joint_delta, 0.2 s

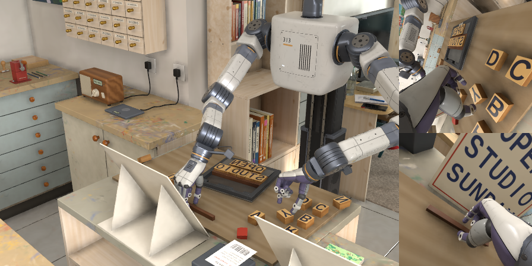R joints 53 -1 -54 51 14 -62 46, 706 8 36, 0 0 -100, 100 0 0, 11, tips 15 29 124, 15 65 125, 6 43 74, -10 40 66, -21 39 60. L joints 50 55 -63 83 109 -61 -106, 552 264 65, 36 -12 -93, 33 95 0, 33, tips 15 -14 124, 15 -80 125, 6 -44 74, -10 -40 66, -21 -39 60. Torso joints 825. Base. Camera 1596 930 825, -65 -65 -39, -70 72 -2

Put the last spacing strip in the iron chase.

R498497499490497508501493t500505500i500495500m500500500r500500500l501500500 L500500500500500500500499t500500500i500500500m500500500r500500499l500500500 B500500500
